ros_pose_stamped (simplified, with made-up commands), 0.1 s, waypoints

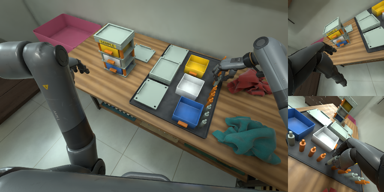R 621 -342 98, 0 0 -100, 43 90 0, 8, tips 17 36 122, 25 60 124, 6 61 124, -13 42 57. L 428 269 244, 0 0 -100, -100 0 0, 96, tips 17 13 122, 29 -106 123, 6 -107 125, -18 -107 121. Base. Head 5 56. Camera 122 5 636, 56 5 -83, 8 -100 0
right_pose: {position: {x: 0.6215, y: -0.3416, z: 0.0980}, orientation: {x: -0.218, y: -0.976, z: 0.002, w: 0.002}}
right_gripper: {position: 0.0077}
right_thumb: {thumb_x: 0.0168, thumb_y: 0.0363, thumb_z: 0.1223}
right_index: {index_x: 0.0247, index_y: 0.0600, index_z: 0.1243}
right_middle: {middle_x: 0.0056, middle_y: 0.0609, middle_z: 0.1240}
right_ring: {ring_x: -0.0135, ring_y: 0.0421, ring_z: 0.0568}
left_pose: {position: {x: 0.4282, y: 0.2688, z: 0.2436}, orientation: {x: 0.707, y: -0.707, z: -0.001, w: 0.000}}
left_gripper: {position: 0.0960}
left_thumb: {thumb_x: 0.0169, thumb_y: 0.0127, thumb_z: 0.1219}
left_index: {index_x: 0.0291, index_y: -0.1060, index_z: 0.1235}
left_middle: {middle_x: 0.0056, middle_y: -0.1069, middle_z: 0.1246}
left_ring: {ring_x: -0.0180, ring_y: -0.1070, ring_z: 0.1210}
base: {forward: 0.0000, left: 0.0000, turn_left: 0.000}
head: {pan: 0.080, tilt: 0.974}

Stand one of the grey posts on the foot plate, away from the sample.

right_pose: {position: {x: 0.6121, y: -0.3424, z: 0.1649}, orientation: {x: -0.274, y: -0.962, z: 0.002, w: 0.003}}
right_gripper: {position: 0.0010}
right_thumb: {thumb_x: 0.0210, thumb_y: 0.0653, thumb_z: 0.1084}
right_index: {index_x: 0.0237, index_y: 0.0444, index_z: 0.1181}
right_middle: {middle_x: 0.0056, middle_y: 0.0461, middle_z: 0.1168}
right_ring: {ring_x: -0.0134, ring_y: 0.0421, ring_z: 0.0567}
left_pose: {position: {x: 0.4275, y: 0.2690, z: 0.2439}, orientation: {x: 0.707, y: -0.707, z: 0.000, w: 0.000}}
base: {forward: 0.0000, left: 0.0000, turn_left: -0.001}
